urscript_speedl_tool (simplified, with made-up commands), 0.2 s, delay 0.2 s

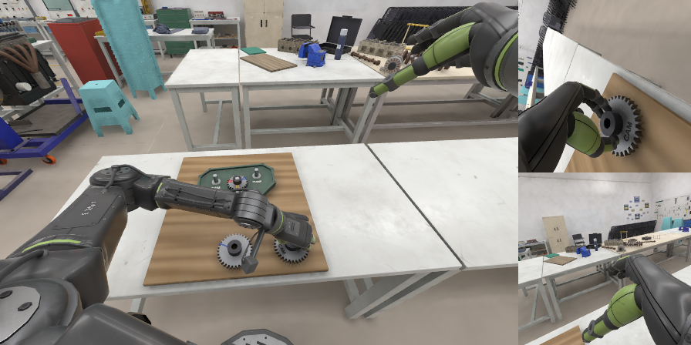R 211 86 326, -37 58 72, 65 -39 65, 96, tips 15 -12 123, 21 106 124, 4 106 125, -13 107 122, -28 104 102. L 96 522 266, 8 94 33, -97 0 23, 36, tips 15 -18 124, 24 -70 126, 6 -68 125, -10 -41 66, -21 -40 59. Base. Camera 566, 0 69 72, 100 0 0

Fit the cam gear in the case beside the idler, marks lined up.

right: speedl(in_tool([0.000, 0.000, 0.000, 0.00, 0.00, 0.00]), a=5)
right: rq_move(0)
right: set_thumb([0.000, 0.000, 0.000])
right: set_index([0.000, 0.000, 0.000])
right: set_middle([0.000, 0.000, 0.000])
right: set_ring([0.000, 0.000, 0.000])
right: set_little([0.000, 0.000, 0.000])
left: speedl(in_tool([0.000, 0.000, 0.000, 0.00, 0.00, 0.00]), a=5)
left: rq_move(212)
left: set_thumb([0.005, -0.088, -0.031])
left: set_index([-0.005, 0.041, -0.011])
left: set_middle([-0.005, 0.041, -0.016])
left: set_ring([0.000, 0.000, -0.013])
left: set_little([0.000, 0.000, -0.010])
set_base([0.000, 0.000, 0.00])
